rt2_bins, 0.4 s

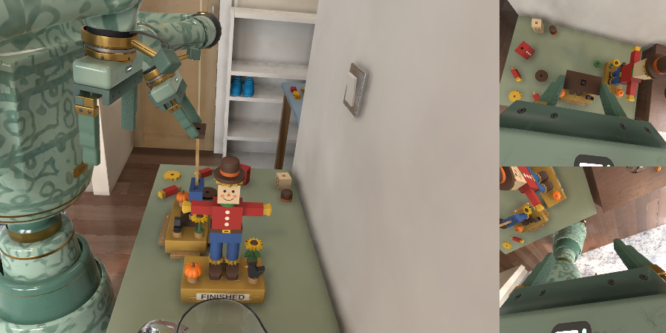R 361 -243 394, -9 0 -100, 0 -100 0, 110. L 410 49 302, 54 9 -84, 17 -99 0, 65. Base. Camera 604 -717 635, -7 88 -48, 99 12 8

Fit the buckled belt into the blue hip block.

0 128 128 128 128 128 128 0 128 128 83 128 128 128 118 128 128 128
